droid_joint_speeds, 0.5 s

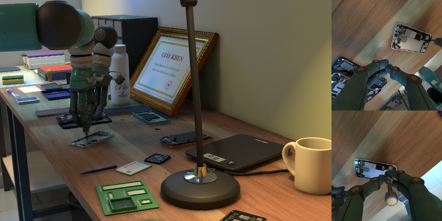R joints 108 54 -79 103 90 -83 -153, 500 -101 67, 0 0 -100, -70 -71 0, 4, tips 0 -11 145, 12 11 146, -12 11 146. L joints 105 32 -69 60 -81 93 -88, 555 29 49, -29 -12 -95, -70 -65 29, 0, tips 0 4 145, 12 -4 146, -12 -5 146. Torso joints 381. Base. Camera 172 -1256 391, 43 87 -25, 90 -45 -2

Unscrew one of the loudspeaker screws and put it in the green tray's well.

[-0.01, -0.01, -0.01, -0.01, -0.01, 0.01, 0.00, 1.00, 0.000, 0.000, 0.000, 0.000, 0.000, 0.000, 0.000, 0.000, 0.000, 0.00, 0.00, 0.00, 0.00, 0.00, 0.00, 0.00, 1.00, 0.000, 0.000, 0.000, 0.000, 0.000, 0.000, 0.000, 0.000, 0.000, 0.000, 0.000, 0.000, 0.000]
